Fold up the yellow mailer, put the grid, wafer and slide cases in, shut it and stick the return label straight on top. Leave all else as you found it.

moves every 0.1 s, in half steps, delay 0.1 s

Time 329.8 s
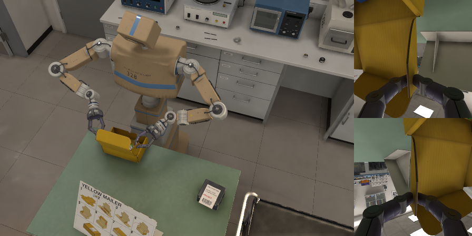C552 R391865502520527406598485516000t500495644i500508646e325837594 L447865483427526437567515427000t500505644i500493646e556837519

R540510534492510497500 L489510553498492506500t500480489i500536474
R536512536493508496500t500521488i500464475 L493514550497492508500
R527520535492506494500 L499522548496496509500
R519526537489502495500 L504528544496498509500
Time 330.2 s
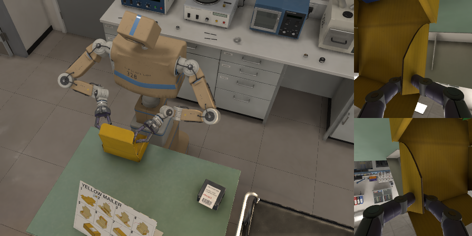C552 R399868509513523404598484509000t500496643i500509647e338858593 L446867493431522431572516433000t500504643i500492647e547856524

R514532536489502498500t500519489 L505534539494500508500
R514534533489500498500e526550544 L504538537493500507500
R513534528488500499500e520544552 L505538532491500506500t500482490
R512538529487498501500e516536554 L506540531489502505500
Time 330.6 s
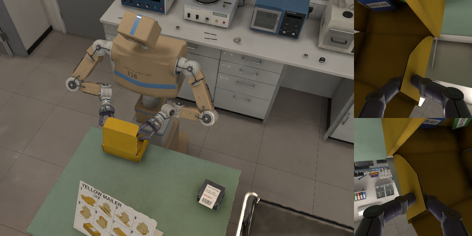C552 R401874517512516402598482509000t500497643i500509647e343869602 L448874500431516430572518433000t500504643i500491647e548866533

R511538527486498503500t500517491i500461472e514526541 L507538526488502504500
R509542523488498504500 L506544523489502502500t500483491i500538472
R508540517491498503500 L504542519489502502500i500539471e505524532
R508540517492498504500 L502542518491502503500e505522532
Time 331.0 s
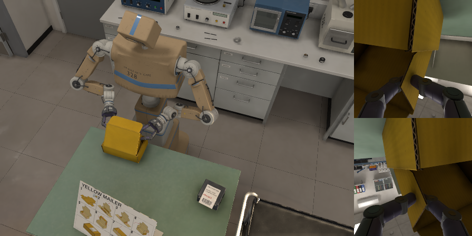C552 R402882521512508401598485511000t500497643i500509647e345873609 L450882505430509429571514431000t500503642i500492647e549870539

R507526512 L501528513
L500510507497502501500
R503500502
hold
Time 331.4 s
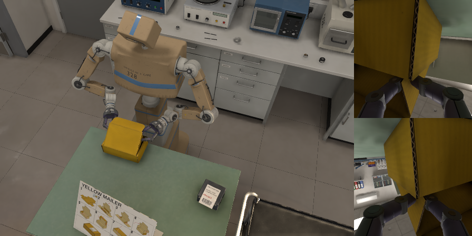C552 R403886523512506401599487511000t500497643i500509647e346874610 L451886506430505429571513431000t500504643i500492647e550872541

Rt500516492i500462472 Lt500488494i500531480
Lt500496498i500511495
Lt500501500i500499500
Ri500461471 Lt500503500i500497500
Lt500505500i500495499
Lt500520502i500483498
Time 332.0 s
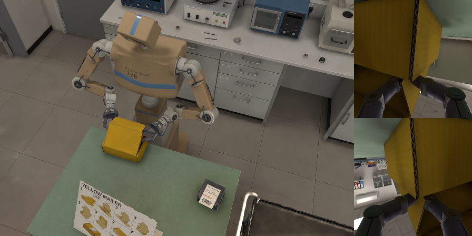C552 R403886523512506401599487511000t500497643i500509647e346874610 L451887507429505430570513430002t500507643i500488647e550872541

L499498502t500534502i500475499
Lt500535501i500480500
Lt500520500i500489500
Lt500500501
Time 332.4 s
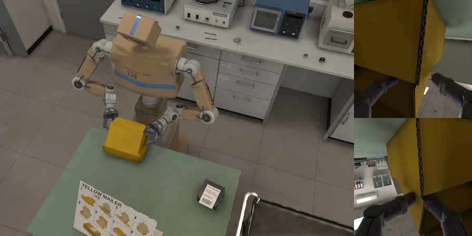C552 R403886523512506401599487512000t500497643i500509647e346874610 L451887507429505430570513430060t500543645i500467647e549872541

Rt500515492i500460469 Lt500492501
Lt500492501
hold
hold
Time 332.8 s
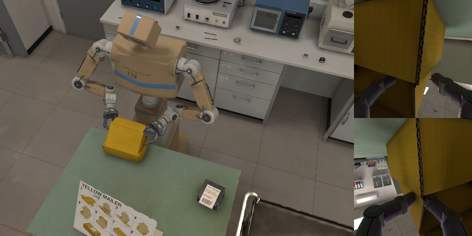C552 R403886523512506401599487512000t500497643i500509647e346874610 L451887507429505430570513430052t500535646i500466647e549872541

hold
L504498508
L510498514
L518498524
Rt500514493 L522498532e523508534
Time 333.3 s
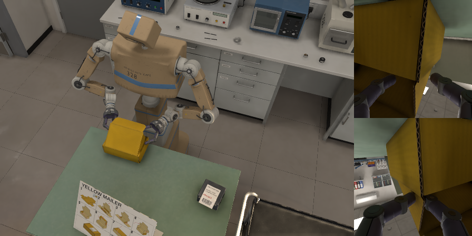C552 R403886523512506401599487512000t500497643i500509647e346874610 L452887509429505430570513430052t500535646i500466647e551872543

L527500535
L534500532
L545496526
L558490517e556476528
